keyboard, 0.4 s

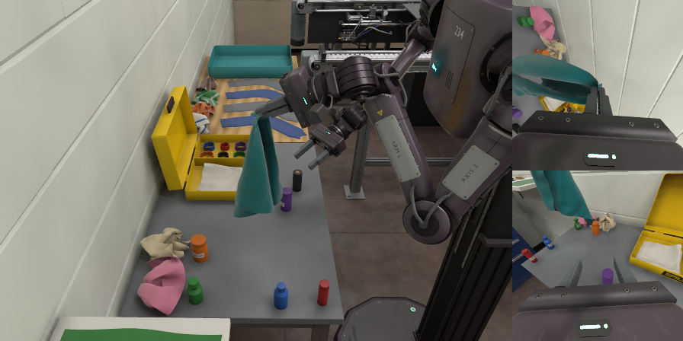R 139 713 1036, -76 42 -49, -54 0 84, 60. L 8 413 783, -85 47 26, -45 -88 14, 3. Base. Camera 905, -1 59 81, 100 2 0

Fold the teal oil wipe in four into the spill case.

R> w1 L> a1 w1 x1
